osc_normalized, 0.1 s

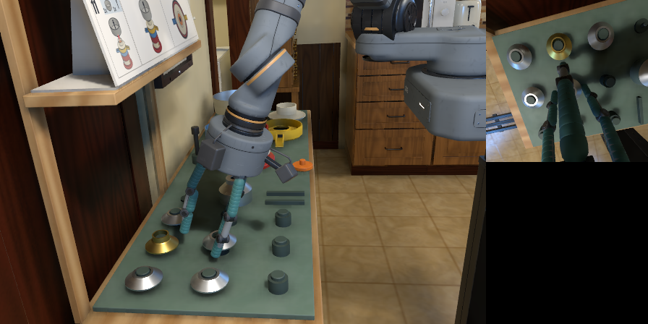R 534 299 43, 34 1 -94, 47 -87 17, 67. Camera 374 932 434, 14 -92 -38, -99 -12 -6

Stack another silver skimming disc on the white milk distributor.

[0.004, -0.062, 0.059, 0.000, 0.000, 0.000, 0.13]
